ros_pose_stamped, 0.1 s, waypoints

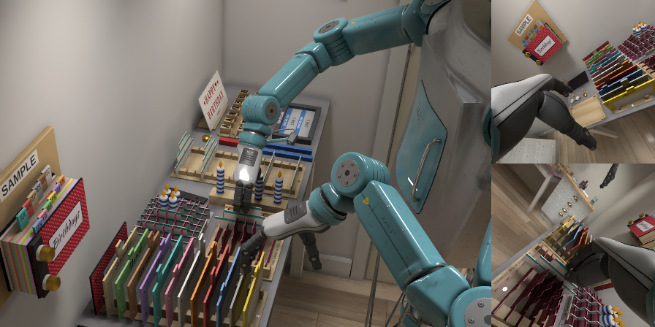R 453 -109 115, 11 8 -99, 26 96 10, 0, tips 15 41 124, 24 53 125, 6 54 125. L 390 230 267, 0 0 -100, -100 0 0, 96, tips 15 12 123, 21 -106 124, 4 -106 125. Base. Camera 480 1007 1016, -2 -82 -57, -100 0 3
right_pose: {position: {x: 0.4525, y: -0.1089, z: 0.1152}, orientation: {x: 0.134, y: 0.989, z: 0.046, w: 0.051}}
right_gripper: {position: 0.0000}
right_thumb: {thumb_x: 0.0150, thumb_y: 0.0414, thumb_z: 0.1239}
right_index: {index_x: 0.0242, index_y: 0.0531, index_z: 0.1254}
right_middle: {middle_x: 0.0060, middle_y: 0.0538, middle_z: 0.1248}
left_pose: {position: {x: 0.3903, y: 0.2301, z: 0.2666}, orientation: {x: 0.707, y: -0.707, z: 0.000, w: 0.000}}
left_gripper: {position: 0.0960}
left_thumb: {thumb_x: 0.0152, thumb_y: 0.0120, thumb_z: 0.1231}
left_index: {index_x: 0.0212, index_y: -0.1057, index_z: 0.1242}
left_middle: {middle_x: 0.0041, middle_y: -0.1062, middle_z: 0.1253}
base: {forward: 0.0000, left: 0.0000, turn_left: 0.000}

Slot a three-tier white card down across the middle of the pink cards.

right_pose: {position: {x: 0.4522, y: -0.1083, z: 0.1039}, orientation: {x: 0.134, y: 0.989, z: 0.046, w: 0.051}}
right_thumb: {thumb_x: 0.0170, thumb_y: 0.0511, thumb_z: 0.1204}
right_index: {index_x: 0.0224, index_y: 0.0485, index_z: 0.1237}
right_middle: {middle_x: 0.0057, middle_y: 0.0499, middle_z: 0.1229}
left_pose: {position: {x: 0.3904, y: 0.2300, z: 0.2666}, orientation: {x: 0.707, y: -0.707, z: 0.000, w: 0.000}}
base: {forward: 0.0001, left: 0.0006, turn_left: 0.000}
